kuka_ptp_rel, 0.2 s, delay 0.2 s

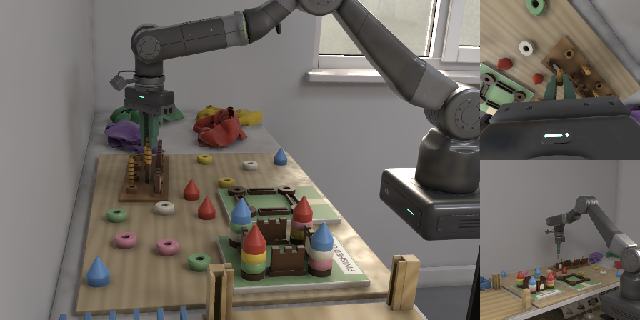R joints 3 62 40 0 78 -48, 755 -98 963, 0 0 -100, 71 -71 0, 12. Torso joints 483. Base. Camera 796 1190 1339, -18 -93 -31, -98 18 4

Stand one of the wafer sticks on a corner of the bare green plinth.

PTP_REL {A1 -2.66, A2 -4.33, A3 9.52, A4 0.00, A5 -5.19, A6 2.64}
GRIP(11.0)
